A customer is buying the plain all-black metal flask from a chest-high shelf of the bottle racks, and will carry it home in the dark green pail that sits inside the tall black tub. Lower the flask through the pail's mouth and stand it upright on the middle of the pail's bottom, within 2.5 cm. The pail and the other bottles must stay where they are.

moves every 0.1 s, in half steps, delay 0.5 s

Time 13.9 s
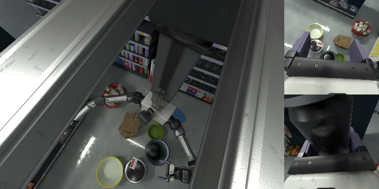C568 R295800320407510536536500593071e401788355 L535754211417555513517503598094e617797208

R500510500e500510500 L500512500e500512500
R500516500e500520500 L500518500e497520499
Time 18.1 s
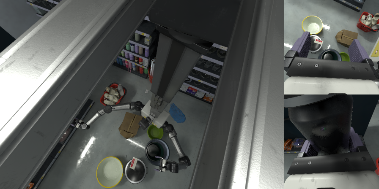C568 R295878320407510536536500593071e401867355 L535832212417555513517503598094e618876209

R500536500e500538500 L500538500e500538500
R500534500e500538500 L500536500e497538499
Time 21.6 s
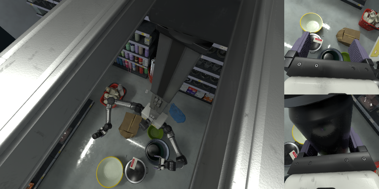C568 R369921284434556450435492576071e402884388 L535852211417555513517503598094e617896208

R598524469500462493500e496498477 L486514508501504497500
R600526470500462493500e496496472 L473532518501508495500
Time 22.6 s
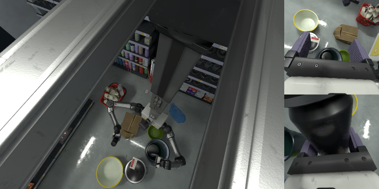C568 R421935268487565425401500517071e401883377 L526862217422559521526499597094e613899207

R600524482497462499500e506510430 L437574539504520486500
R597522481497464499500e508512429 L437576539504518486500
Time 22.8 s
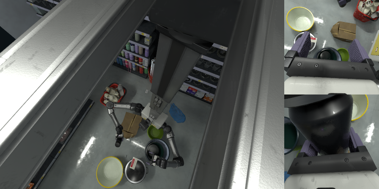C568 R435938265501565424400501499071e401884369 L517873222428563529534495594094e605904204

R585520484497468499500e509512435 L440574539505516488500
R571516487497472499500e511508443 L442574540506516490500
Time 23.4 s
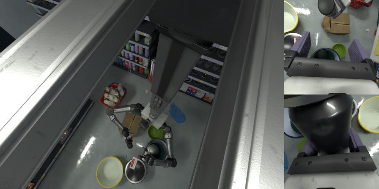C568 R465945259530563428408501462071e402887351 L498895234444570545550485585094e588912203

L479562533
L485550527500500500500
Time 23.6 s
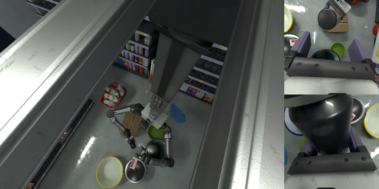C568 R475948258539562432413500450071e403888342 L491905239452571551555480581094e579918204

L488538519
L492526514
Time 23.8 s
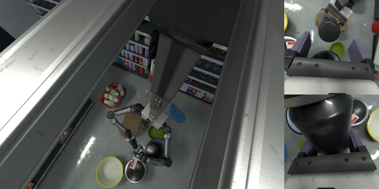C568 R477948257541562433415500448071e404888341 L487912243454572553557478579094e577920204

L495514507
hold
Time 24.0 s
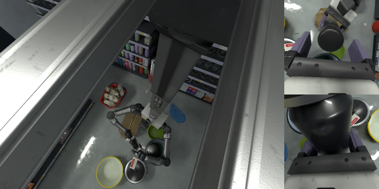C568 R478948257542562434415500447071e404888340 L483920247455572553558478579094e574925205

hold
L500500500500500500460
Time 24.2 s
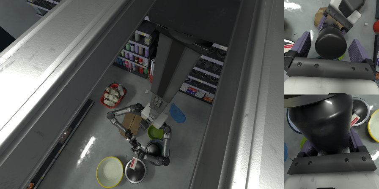C568 R477948257542562434415500447071e404888340 L481926250455572553558478579094e573929207

L500500500500500500460
L500500500500500500460
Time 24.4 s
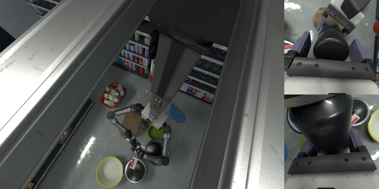C568 R477948257542562433415500447071e404888340 L481929252455572553558478579094e572930207

hold
hold
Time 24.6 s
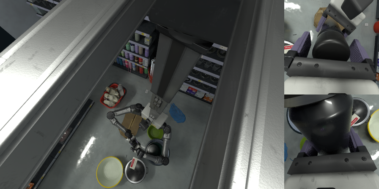C568 R477948257542562433415500447071e404888340 L480929252455572553558478579094e572930207

L500500500500500500460
L500500500500500500460
L500500500500500500460
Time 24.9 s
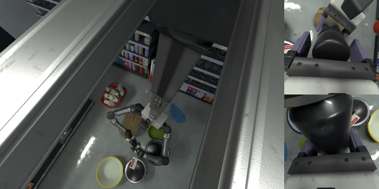C568 R477948257542562433415500447071e404888340 L480929252455572553558478579093e572930207

L500500500500500500490
L500500500500500500490
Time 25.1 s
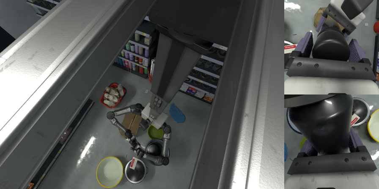C568 R477948257542562433415500447071e404888340 L480929252455572553558478579075e572930207

L500500500500500500490
hold
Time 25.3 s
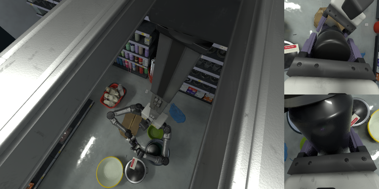C568 R478948257542562433415500447071e404888340 L480929252455572553558478579066e572930207

hold
hold
hold
R500500500500500500524
hold
hold
L500498500
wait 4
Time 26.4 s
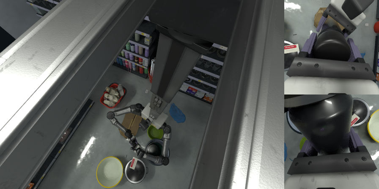C568 R478949257542562433415500447071e404888340 L480929252455572553558478579066e572930207

R497494506
R489484518
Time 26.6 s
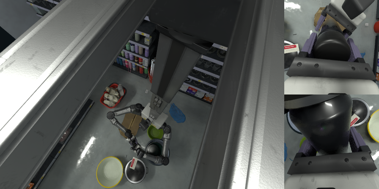C568 R478948257542562433415500447082e404888340 L480929252456572553558478579066e572930207

R476476530500502500500 L510504497500504500500
R461470541502506499500 L529514490495508499500
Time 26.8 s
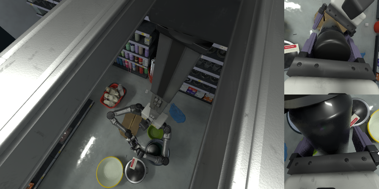C568 R477948257542562433415500447094e404888340 L480929252456572553558478579066e572930207

R448474546503512501500e494458575 L552526482490512499500
R437484543504516502500e495476579 L576538472485518497500
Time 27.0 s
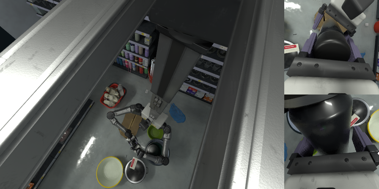C568 R477948258542562433415500447094e404887341 L480929252455572553558478579066e572930207

R437498534506518503500e494500570 L592544468481522495500
R445510520506518503500e494516550 L596546466481524495500
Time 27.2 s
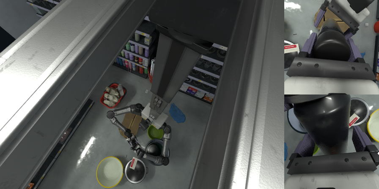C568 R475945261541562433415500447094e403885346 L481929251456572553558478578066e573930207

R457514509505516501500e492522534 L596546466481524495500
R468512504504512502500e494522522 L595546464479524496500
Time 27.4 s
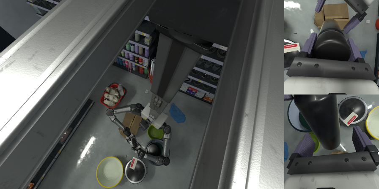C568 R471943265540562432414500450094e403883349 L484931250458574552560480577066e575930207

R481508504503508501500e496516514 L596546463479524496500
L597548465480524493500
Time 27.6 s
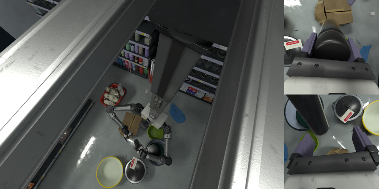C568 R464942269534564431410500455094e402880358 L493936247463578550566484574066e582931207

L596548466480524493500
L595546464481524495500
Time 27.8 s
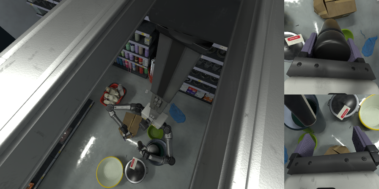C568 R458943271529565430408500461094e401881364 L504941244468582548572488568066e591931207

L592550463482524497500
L589558465481526495500
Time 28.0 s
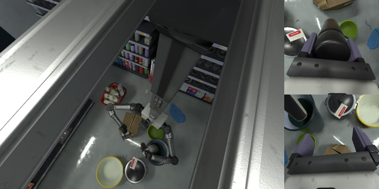C568 R455944271526566430406500465094e401884367 L514946240474586543578492563066e601930208

L578568471482530497500
L565578477485532497500
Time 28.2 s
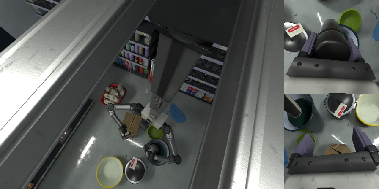C568 R455944271526567430406501466094e400885367 L527953236481591537584496554066e616928211

L549590481489534497500
L536598486492534498500
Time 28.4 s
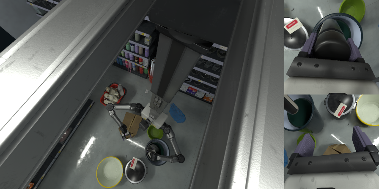C568 R455944271526567430406501466094e400885367 L538958232485593532589498546066e625926215

L521602493496534500500
L508604498500534500500e484534500
